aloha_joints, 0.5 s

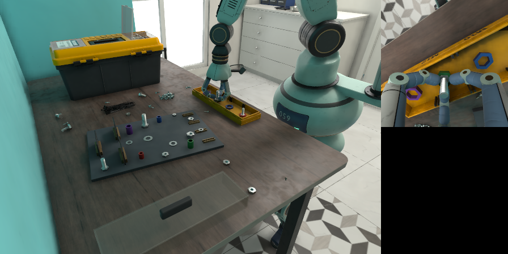R joints 35 16 136 19 20 -83, 249 -196 17, 1 -1 -100, 87 50 1, 17, tips 0 -17 131, 15 9 132, -13 7 131. Torso joints 161. Base. Camera 835 505 453, -46 -71 -53, -83 55 -1
[0.612, 0.271, 2.367, 0.337, 0.344, -1.443, 0.12, 0.000, -0.017, 0.131, 0.015, 0.009, 0.132, -0.013, 0.007, 0.131, 0.161, 0.000, 0.000, 0.000]

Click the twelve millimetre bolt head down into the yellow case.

[0.615, 0.232, 2.364, 0.304, 0.384, -1.410, 0.21, 0.000, -0.024, 0.134, 0.017, 0.010, 0.132, -0.022, 0.013, 0.134, 0.161, 0.000, 0.000, 0.000]
